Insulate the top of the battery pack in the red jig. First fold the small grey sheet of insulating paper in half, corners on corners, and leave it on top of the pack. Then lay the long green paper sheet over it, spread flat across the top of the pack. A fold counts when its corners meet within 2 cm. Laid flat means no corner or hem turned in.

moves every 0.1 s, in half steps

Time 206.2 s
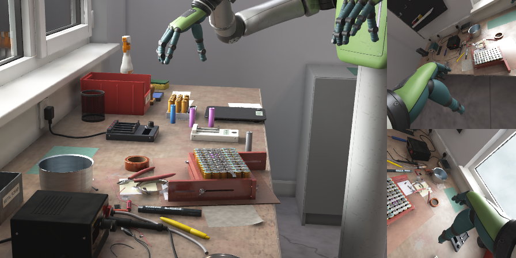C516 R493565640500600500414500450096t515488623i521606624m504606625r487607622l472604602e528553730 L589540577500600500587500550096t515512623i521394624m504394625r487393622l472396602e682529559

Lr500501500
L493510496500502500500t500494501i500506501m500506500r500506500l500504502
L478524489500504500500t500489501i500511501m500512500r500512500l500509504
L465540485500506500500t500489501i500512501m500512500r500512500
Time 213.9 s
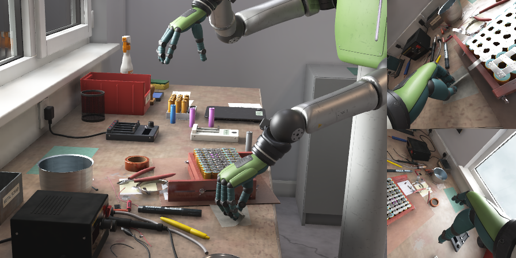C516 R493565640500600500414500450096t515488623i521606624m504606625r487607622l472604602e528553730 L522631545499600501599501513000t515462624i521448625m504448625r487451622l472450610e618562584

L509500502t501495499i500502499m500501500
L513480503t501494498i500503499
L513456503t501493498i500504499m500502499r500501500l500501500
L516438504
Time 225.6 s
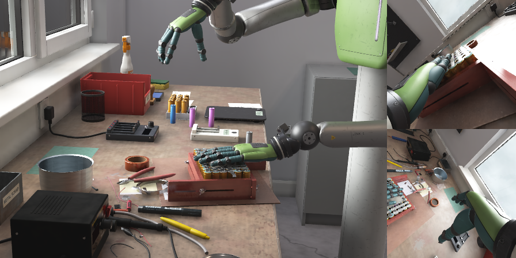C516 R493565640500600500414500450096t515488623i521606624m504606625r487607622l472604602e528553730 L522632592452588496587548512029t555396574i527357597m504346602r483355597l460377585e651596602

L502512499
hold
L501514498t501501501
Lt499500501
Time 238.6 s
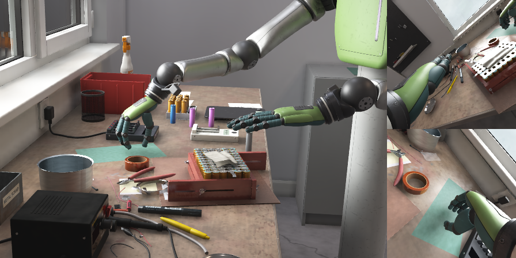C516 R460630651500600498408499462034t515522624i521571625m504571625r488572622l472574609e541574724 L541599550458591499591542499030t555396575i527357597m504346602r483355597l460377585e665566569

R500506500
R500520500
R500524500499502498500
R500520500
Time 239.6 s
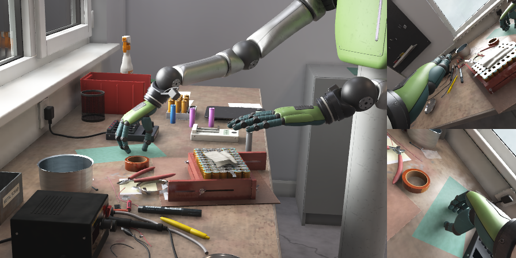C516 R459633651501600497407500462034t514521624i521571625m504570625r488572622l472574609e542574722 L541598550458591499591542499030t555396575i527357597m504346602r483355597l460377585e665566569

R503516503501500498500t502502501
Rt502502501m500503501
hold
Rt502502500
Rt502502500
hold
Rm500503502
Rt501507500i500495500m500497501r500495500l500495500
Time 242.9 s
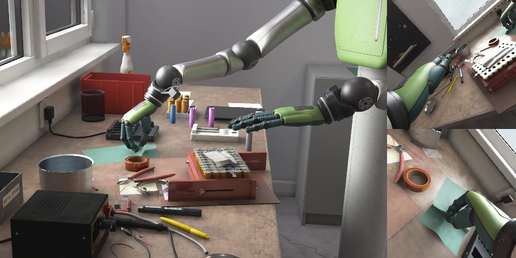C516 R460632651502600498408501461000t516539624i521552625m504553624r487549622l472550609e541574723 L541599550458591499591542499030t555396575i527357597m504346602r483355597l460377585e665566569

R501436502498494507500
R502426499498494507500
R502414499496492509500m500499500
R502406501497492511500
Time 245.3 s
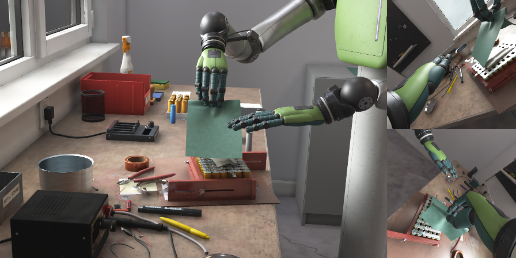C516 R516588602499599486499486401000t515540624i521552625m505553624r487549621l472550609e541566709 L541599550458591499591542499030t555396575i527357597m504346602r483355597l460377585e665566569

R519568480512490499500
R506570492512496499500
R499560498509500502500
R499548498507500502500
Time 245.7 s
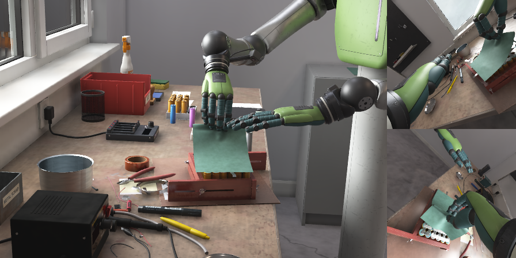C516 R519602599499600494504494400000t515540624i521552625m505553624r487549621l472550609e545567704 L541599550458591499591542499030t555396575i527357597m504346602r483355597l460377585e665566569

R500534500506500500500
R500522500
hold
hold
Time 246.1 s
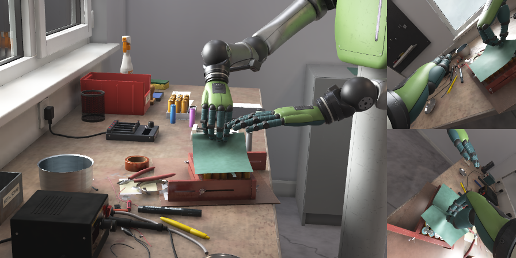C516 R519608599499600497504497400000t515540624i521552625m505553624r487549621l472550609e546568703 L541599550458591499591542499030t555396575i527357597m504346602r483355597l460377585e665566569

hold
hold
R499506498500496500500 L487510512
R498514494499494498500 L474520524501500502500
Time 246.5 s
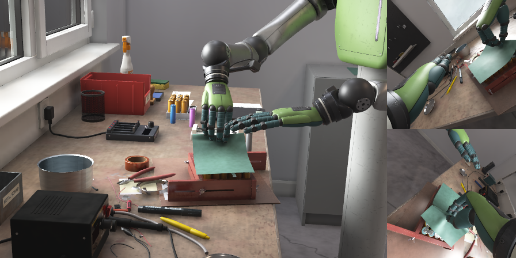C516 R519608599499600497505497400000t515540624i521552625m505553624r487549621l472550609e546568702 L540599551458591499591542499030t555396575i527357597m504346602r483355597l460377585e664567569

R497520490499494498500 L460530536501500504500
R498522492500496500500 L456536543501500504500
R500520492500496500500 L447544554501500504500
R500514494 L440548558501500504500
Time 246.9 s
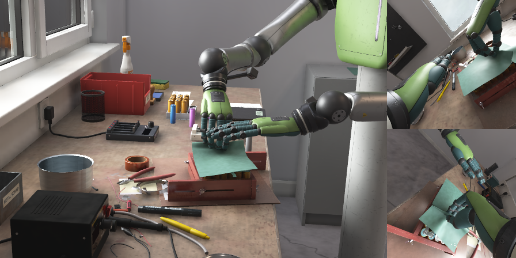C516 R519613597501600497509497400000t515540624i521552625m505553624r487549621l472550609e547567699 L528608562455589500589545500030t555396575i527357597m504346602r483355597l460377585e656573574

R499506496 L438550559500500506500
L441554558500500506500
L456562543
L472566527501500502500
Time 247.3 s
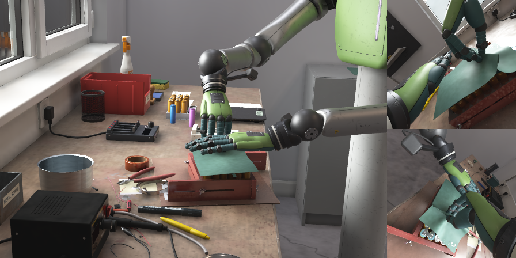C516 R518613597500600497509497400000t515540624i521552625m505553624r487549621l472550609e548567699 L517621573453588501588547500030t555396575i527357597m504346602r483355597l460377585e645580583

L487562514
L497550505
L502536501
L502524499
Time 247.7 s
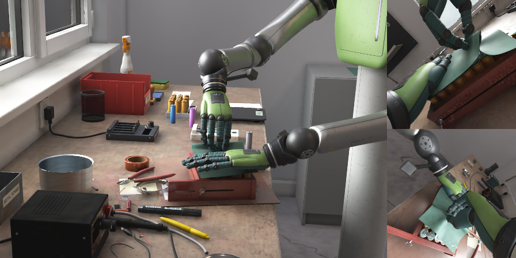C516 R518613597500600497509497400000t515540624i521552625m505553624r487549621l472550609e548567699 L516631574452588501588548500030t555396575i527357597m504346602r483355597l460377585e641582586

hold
hold
hold
hold
L500504500
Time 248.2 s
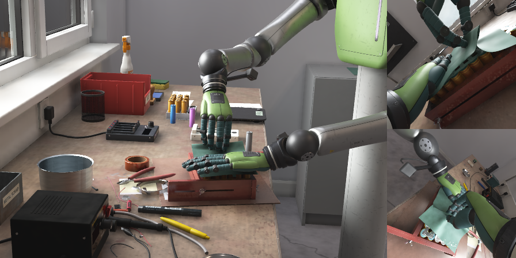C516 R518613597500600497509497400000t515540624i521552625m504553624r487549621l472550609e548567699 L516631574452588501588548500030t556396574i527357597m504346602r483355597l460377585e641582587

L500508500
L500510500
L500512500
L500514500
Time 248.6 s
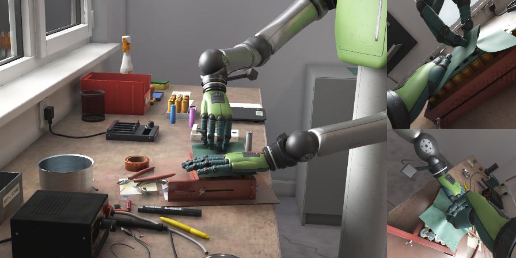C516 R519613597500600497509497400000t515540624i521552625m505553624r487549621l472550609e548567699 L516632573452588501588548500030t556396574i527357597m504346602r483355597l460377585e640582587

hold
L502514501t499499500
L502514501498500501500
hold
hold
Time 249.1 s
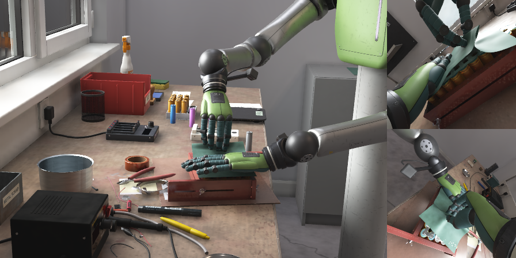C516 R519613597500600497509497400000t515540624i521552625m504553624r487549621l472550609e548567699 L515632574451587501587549500029t556396574i527357597m504346602r483355597l460377585e640583587

Lt499500501
hold
R498502499t501500500i499500500m500504501r500504501l499505500 L504516499
Rt500493500i500509500m499510501r500508500l499511501 Lt498500501
R494502500494500500500t500487501i500514500m500514501r499520501l501515500 L504514501t500501501
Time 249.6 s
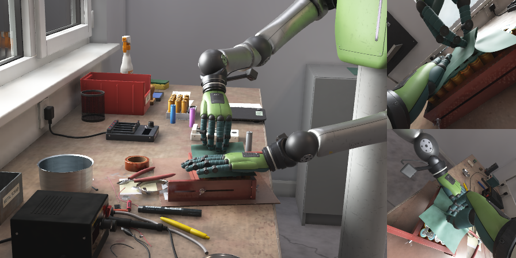C516 R518613597500600497509497400001t515539624i521554625m504556625r487552622l471554610e548567698 L515632573451587501587549500029t556396574i527357597m504346602r483355597l460377585e640583587

R491504498489500499500t500487501i500513500r500516500l501513500 Lt499500501
R490508501491500498500m500506500
R494508500492500500500t500497500l500506500
R493510498494500500500
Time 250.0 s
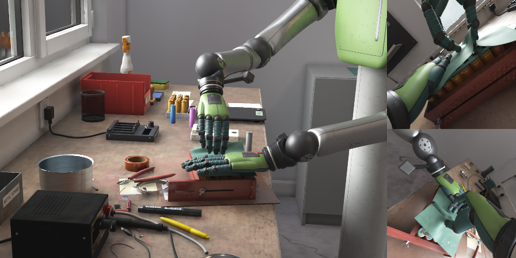C516 R517614597501599490509490401025t515526625i521567625m504567625r487568622l472567610e548569701 L515632573452588501588548500030t556396575i527357597m504346602r483355597l460377585e640582587

R493510498496500499500 Lt501500500
hold
Lt501501500
hold
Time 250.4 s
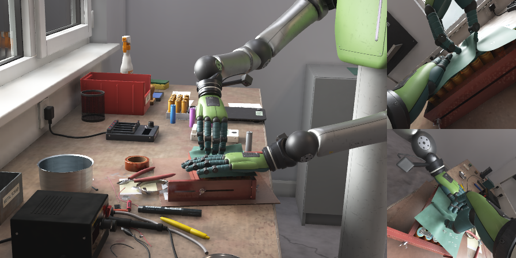C516 R516615596501599488509488401025t515527624i521567625m504567625r487568622l472570610e548570701 L515632573452588501588548500031t558397574i527357597m504346602r483355597l460377585e640582587

L502516501t498499501
hold
Lt497499501
Rt501499500 Lt498499500
Lt501500500
R498502499 Lt499500500
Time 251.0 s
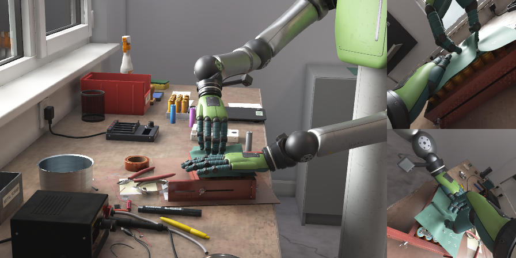C516 R516615596501599488509488401026t515526624i521567625m504567625r487568622l472570610e548570701 L515632573452588501588548500029t555396574i527357597m504346602r483355597l460377585e640582587

Lt498500500
Lt496499500
R499502498 Lt499500500
hold
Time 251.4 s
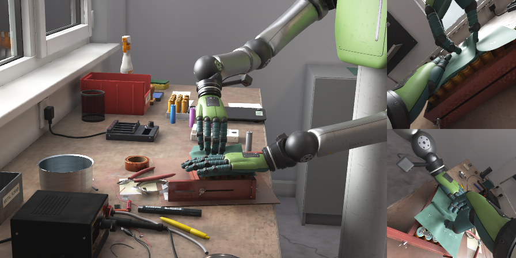C516 R516616596501599488509488401026t515526624i521567625m504567625r487568622l472570610e548569700 L515632573452587501587548500029t554396574i527357597m504346602r483355597l460377585e640583587

Lt500500501
hold
Lt501501500
hold
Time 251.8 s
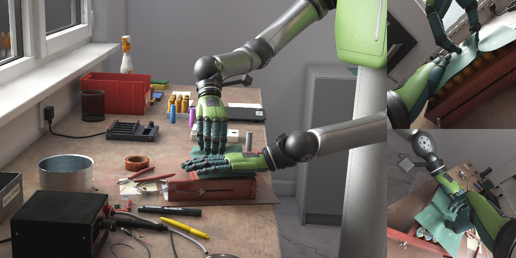C516 R516616596501599488509488401026t515526624i521567625m504567625r487568622l472570610e548569700 L515632573452588501588548500029t553395575i527357597m504346602r483355597l460377585e640582587

hold
R500504500 Lt504502500
R500506500t499500501 Lt503501500
Lt502501500
R499506502
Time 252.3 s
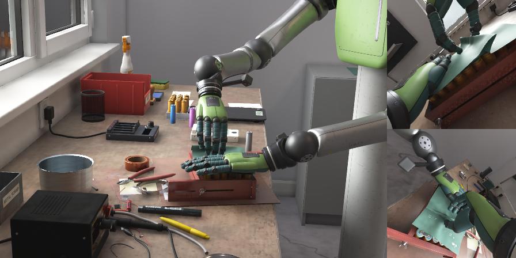C516 R516615596501599488509488401026t515526625i521567625m504567625r487568622l472570610e548569700 L515632573452588501588548501029t554396574i527357597m504346602r483355597l460377585e640582587

R496508509t499500500 Lt502500500
R497508518500498500500 Lt504501501
R496508524500496500500
R495506526
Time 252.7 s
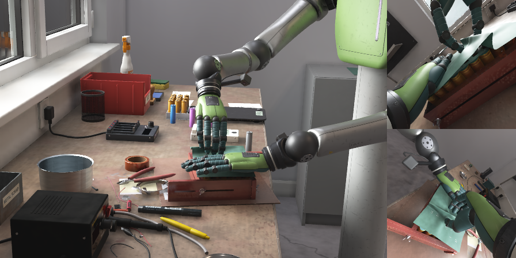C516 R516616599501599488511488401025t515530624i521574627m504567625r487568622l472570610e548571703 L515632574452587501588548500031t559397574i527357597m504346602r483355597l460377585e640582587

R493506527500498500500t499495500i500495499 L504516501
R495508526500496500500i500490498 Lt499500501
R495510526t499495500i500486497
R492508525502498499500i500488498r500499500
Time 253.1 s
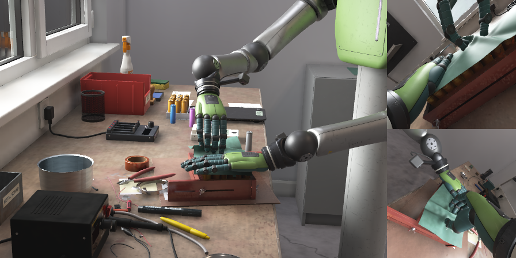C516 R516616604501599487513487402029t515529623i522580627m504567625r487568622l472570610e547573707 L515632574452588501588548500031t560398574i527357597m504346602r483355597l460377585e640582587

R491508521502498499500t500505499i499486497m500498499r500496500l500496500 L506514498
R492510517t501516495i499481496m500495498 Lt497499500
Rt503528489i499475494m500492497 Lt496499500
R496506507t503528487i499473493m500491497 Lt495498500
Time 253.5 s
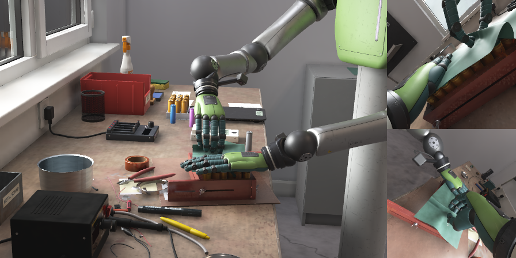C516 R515617605502599487513487402004t517548617i522574626m504562623r487564622l472566610e547574709 L515632574452588500588548500030t557397574i527357597m504346602r483355597l460377585e640582587

Rt502515493i499477494m500495498 Lt496499500
Rt499499502i499483496m500498500r500498500l500498500 Lt496499501
Rt498489507i499489498m500500502r500497500l500497500
Rt498486508i499492499m500501502r500496500l500497500
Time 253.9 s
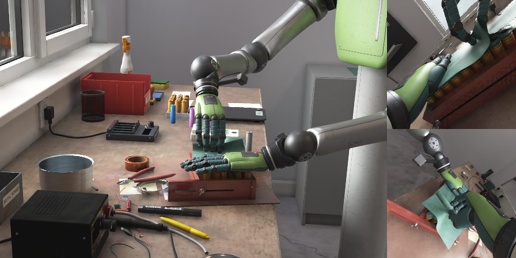C516 R515617606502599487513487402000t517550618i521569626m504560624r487562622l472564610e547574709 L515632574452588500588548500029t555396574i527357597m504346602r483355597l460377585e640582587

Rt498487506r500496500l500497500
Rt498491504i500492499l500497500
Rt499493503i500492499m500500501
Rt499495502i500493499 Lt499500500
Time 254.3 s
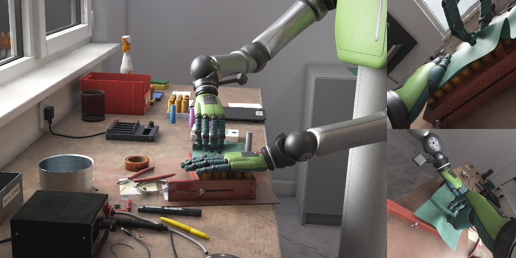C516 R515616606502599487513487402009t516541622i521570627m504560625r487559622l472560610e547574710 L515632574452588500588548500029t554396574i527357597m504346602r483355597l460377585e640582587

Rt499495502r500499500l500499500
Rr500498500l500499500
Rt499495501 Lt500500501
Lt501500501
R497502503t499495501l501499500
R498498499
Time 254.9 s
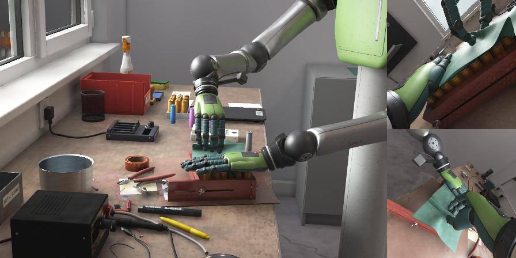C516 R515616606502599487513487402013t516538623i521571627m504560625r487557622l472559610e546574710 L515632574452588500588548500030t557396574i527357597m504346602r483355597l460377585e640582587

R498492499 Lt499500501
R499486498
R498482499
R498480501 Lt497499500
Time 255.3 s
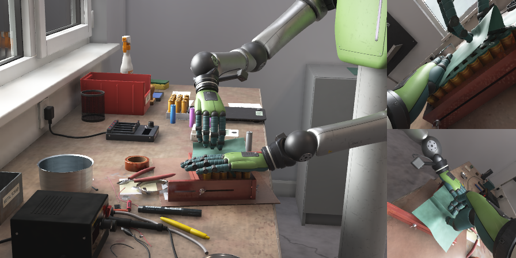C516 R515614605502599488513488402015t515535624i521570627m504560625r487557622l473559610e546573709 L515632574452588500588548500030t558397574i527357597m504346602r483355597l460377585e640582587

R497478503
R497480503
R497486503t500496501i500492499m500502500r500502500l500502500
Rt500491501i500502500m500507500r500509499l500510500
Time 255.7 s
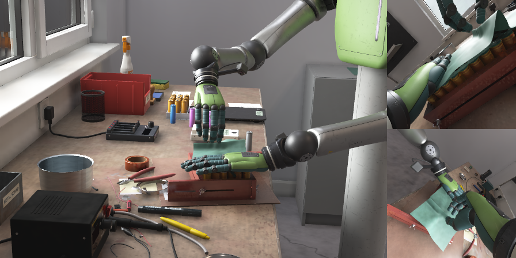C516 R515610606502599488513488402012t515534624i521564625m504560625r487557622l473559610e545572710 L515632573452588501588548500029t555396574i527357597m504346602r483355597l460377585e640582587

R499498498i500504500
Rr500509500
Rl500504500
L504516501
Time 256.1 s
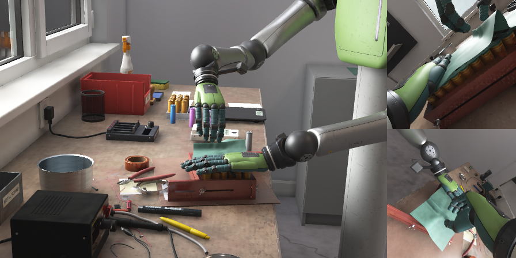C516 R515609606502599488513488402026t515526625i521567625m504567625r487567622l473569610e545572710 L515632573452588501588548500029t554396574i527357597m504346602r483355597l460377585e640582587

Rt501500500i500502500 Lt501500500
Rt520509499i500512501m500509503r500502501
Rt543528489i502543495m500531505r499512502l498507500
Rt550547473i504560483m500562495r497543498l493521497 Lt500501501
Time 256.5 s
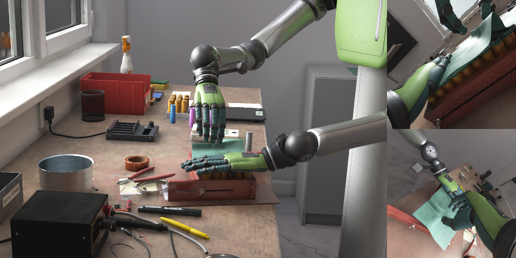C516 R515609606502599488513488402031t535534624i522582626m504578629r487571623l472571610e545572710 L515632573452588501588548500029t556396574i527357597m504346602r483355597l460377585e640582587

Rt531558459i505556476m501571478r496559488l490538488 Lt501501501
Rt498556457i503535477m501554473r497556479l490543478 Lt500500501
Rt487535472l495529482
Rt489516487i501508492m500510490l498513489
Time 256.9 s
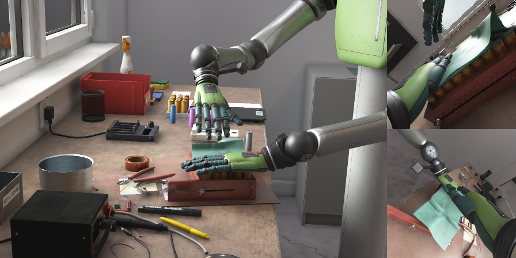C516 R515609606502599488513488402030t562600576i526640601m504650605r483636606l461617592e545572710 L515632573452588501588548500030t557396574i527357597m504346602r483355597l460377585e640582587

Rt494504498r499509492l499506493
Rr499507493
Rl499503497
R499504504498500501500r500501498
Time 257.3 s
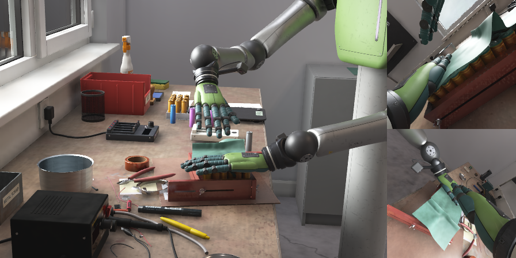C516 R515609606502599488513488402029t556604574i527644597m504653602r482644598l460622585e545572710 L515632573452588501588548500029t556396574i527357597m504346602r483355597l460377585e640582587

R502512522494504500500
R505520540489506499500
R509526556485510500500
R512530565481512499500
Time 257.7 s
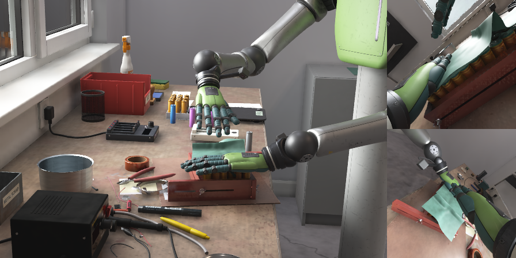C516 R516613613501598480509480402029t555604574i527644597m504654602r482645597l460623585e547580721 L515632573452588501588548500029t556396574i527357597m504346602r483355597l460377585e640582587

R512534573479512498500
R512540573481512497500
R511548563483510499500
R507552548487508499500
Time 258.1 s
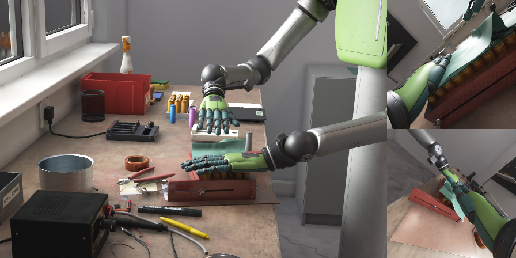C516 R519621628499594465500465406029t555604574i527644597m504654602r482645597l460623585e556591741 L515632573452588501588548500029t556396574i527357597m504346602r483355597l460377585e640582587

R503550526494504500500
R499544513
R499532502
R500520500
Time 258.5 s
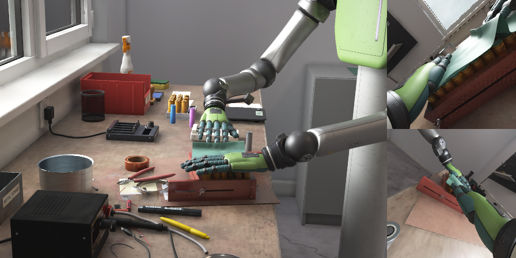C516 R519630632499593463498463407029t555604574i527644597m504654602r482645597l460623585e560594745 L515632573452588501588548500029t556396574i527357597m504346602r483355597l460377585e640582587

R499508498
hold
hold
hold
R500502500 L505514505
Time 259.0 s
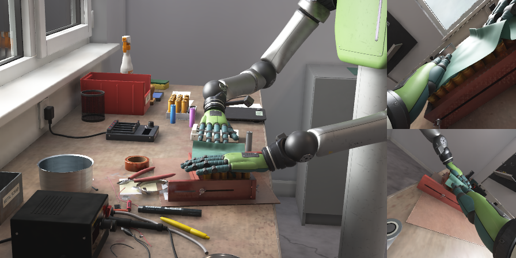C516 R519631632499593463498463407029t555604574i527644597m504654602r482645597l460623585e560594745 L515632573452588501588548500029t556396574i527357597m504346602r483355597l460377585e640582587

R500506500 L505510503
R500508500 L505510503
R500508500 L505508503
R498508499 L506508500t500500499
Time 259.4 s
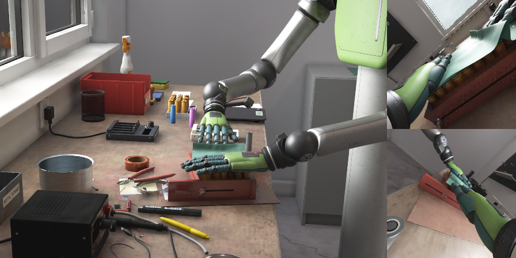C516 R519633632499593463498463407030t555604574i527644597m504654601r482645597l460623585e560594745 L515632573452588501588548500029t555396574i527357597m504346602r483355597l460377585e640582587

R494508500500496500500 L508508498498496501500
R490506501500492500500i500499501m500499502 L511508495498494501500
R488506501502492499500m500498502 L512508492500492500500t502501500
R486506502502490499500m500498503r500499501 L514508490500490500500
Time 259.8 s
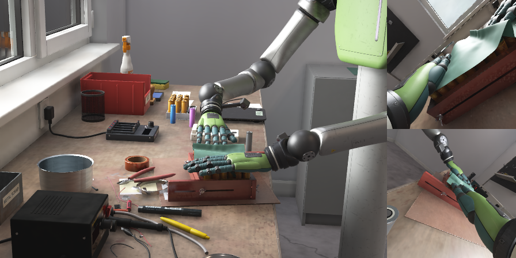C516 R518633632500592462503462408031t555604574i527645595m505655600r483645596l460623585e559593743 L517632572452588499588548504029t555396573i527357597m504346602r483355597l460377585e642583587

R484506502502488499500i499498502m499497503 L516508489498490501500
R484506502502490499500r500499502 L514508490498490501500t501500501
R485508500502490499500i499497503 L511510489500490500500
R485508500502490499500m499496504 L511510489500490500500t500500501
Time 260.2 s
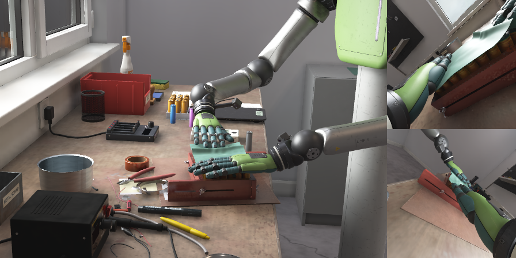C516 R515633632504592461511461408031t555604574i527645595m505655600r482646597l460623585e556591740 L519632569452588495587548511030t557396574i527357597m504346602r483355597l460377585e645587590

R488506501504492499500r500498502 L512510490498492501500
R492506502i499497504m499496505 L509508493498494501500t499500501
R496508501504498499500m499496505r500498502 Lt500500501
Ri499497504m499495505 Lt499500501
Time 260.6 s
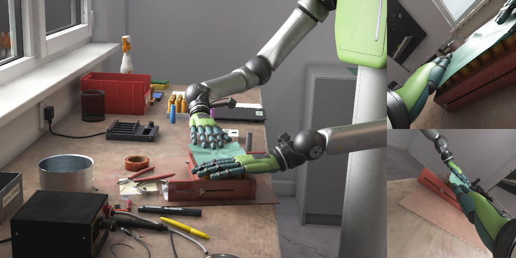C516 R513633632505592462514461409030t555604574i527644596m504655600r482645597l460623585e555590738 L521632568452588492587548514030t557396574i527357597m504346602r483355597l460377585e646589593

hold
Rm499495505 Lt499500500
Ri499496503 Lt499500500
R501498502m500495506 Lt499499500
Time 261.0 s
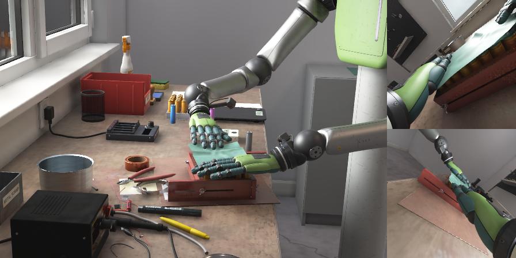C516 R513633632506592461514461409029t555604574i527644597m504654601r482645598l460623585e555590738 L521631568452588492586548514030t555396574i527357597m504346602r483355597l460377585e646589593

R501486502 L502504499
R501470502 L504496499
R501454504502502501500i500502499m500499502r500501499 L502486499t500500501
R505438511504506501500i501503498m500503497 L500470500t499500500
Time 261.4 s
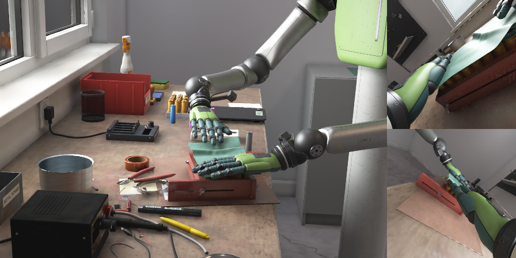C516 R513627633505593463514463408026t555604574i526641599m504649606r482644599l460623585e553589740 L521630567453588492587548514030t556396575i527357597m504346602r483355597l460377585e647589593

R509426518506510498500m500504496 L500456500t499500500
R515420531508518500500 L509442493501500498500
R520418542510524499500 L518434489503500495500t499499500
R521420546512526499500m500500499 L531428479502500491500t499499500
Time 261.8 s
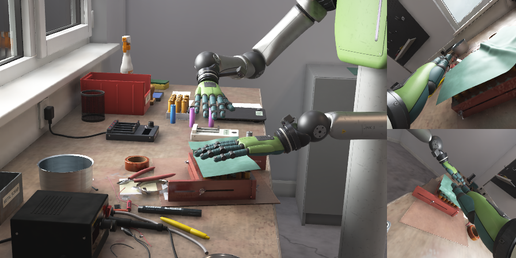C516 R516610639501595468502468405029t555604574i527643597m504653602r482645598l460623585e550586751 L523618566454589493587546514030t555396575i527357597m504346602r483355597l460377585e649588591

R521426544512526499500m500501499 L546430471501500487500
R519434538510522497500m500500499 L554432464502500485500t501500500
R515446533510518497500 L556436463504502484500t499500500
R511460524508514498500 L554440464504502484500
